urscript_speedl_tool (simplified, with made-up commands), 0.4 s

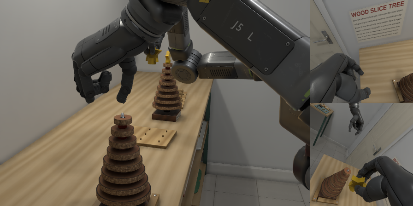R -5 115 897, -12 96 -24, -44 -27 -85, 9, tips 15 36 124, 23 60 125, 6 59 124, -11 43 56, -22 42 50. L -76 139 529, -1 92 40, 100 0 4, 20, tips 15 -22 124, 15 -71 126, 7 -43 74, -10 -40 66, -22 -39 60. Base. Camera 432, 0 27 96, 100 -1 0

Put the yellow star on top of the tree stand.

right: speedl(in_tool([-0.001, 0.000, 0.000, 0.00, 0.00, 0.00]), a=5)
right: rq_move(255)
right: set_thumb([0.000, 0.000, 0.000])
right: set_index([0.000, 0.000, 0.000])
right: set_middle([0.000, 0.000, 0.000])
right: set_ring([0.000, 0.000, 0.000])
right: set_little([0.000, 0.000, 0.000])
left: speedl(in_tool([0.001, -0.001, 0.001, 0.00, 0.00, 0.00]), a=5)
left: rq_move(202)
left: set_thumb([0.000, 0.000, 0.000])
left: set_index([0.000, 0.000, 0.000])
left: set_middle([0.000, 0.000, 0.000])
left: set_ring([0.000, 0.000, 0.000])
left: set_little([0.000, 0.000, 0.000])
set_base([0.057, -0.067, 0.324])
